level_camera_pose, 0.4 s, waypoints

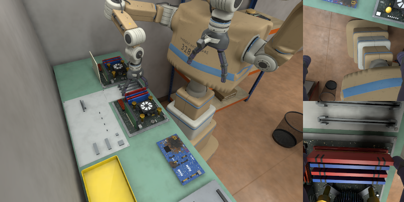R -66 662 743, 0 100 -2, 88 1 47, 126, tips 0 -77 145, 0 66 147. L 209 367 534, 0 100 0, -68 0 73, 126, tips 0 75 146, 0 -74 147. Base. Camera 719, 2 71 71, 100 -3 0
R484666436500600498588501547126t500500500i500500500 L552592383500600500432500573126t500500500i500500500 B500500500

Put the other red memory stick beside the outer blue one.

R483666436500600497588501547111t500512504i500480503 L552592384
